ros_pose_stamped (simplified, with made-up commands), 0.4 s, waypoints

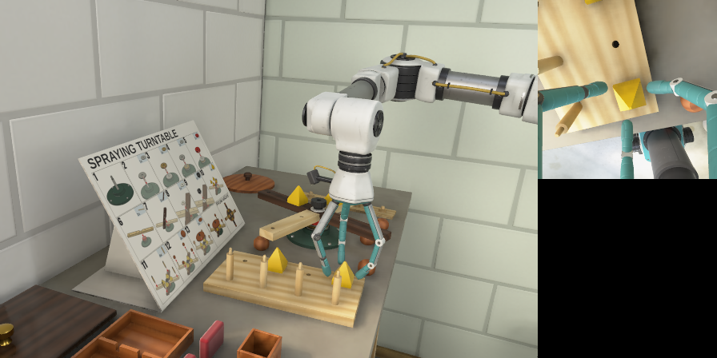R 455 83 852, 0 0 -100, -68 -74 0, 55, tips 0 -34 199, 29 17 199, -29 17 199. Base. Camera 324 855 1270, 34 -89 -30, -93 -37 5
pose: {position: {x: 0.4550, y: 0.0834, z: 0.8516}, orientation: {x: -0.932, y: 0.363, z: 0.003, w: 0.001}}
gripper: {position: 0.0551}
thumb: {thumb_x: 0.0000, thumb_y: -0.0341, thumb_z: 0.1990}
index: {index_x: 0.0295, index_y: 0.0167, index_z: 0.1994}
middle: {middle_x: -0.0294, middle_y: 0.0167, middle_z: 0.1994}
base: {forward: 0.0000, left: 0.0000, turn_left: 0.000}

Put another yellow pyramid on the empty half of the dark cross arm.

pose: {position: {x: 0.4551, y: 0.0837, z: 0.8310}, orientation: {x: -0.932, y: 0.363, z: 0.000, w: -0.001}}
gripper: {position: 0.0550}
thumb: {thumb_x: 0.0000, thumb_y: -0.0343, thumb_z: 0.1990}
index: {index_x: 0.0302, index_y: 0.0168, index_z: 0.1995}
middle: {middle_x: -0.0294, middle_y: 0.0166, middle_z: 0.1995}
base: {forward: 0.0000, left: -0.0001, turn_left: 0.000}
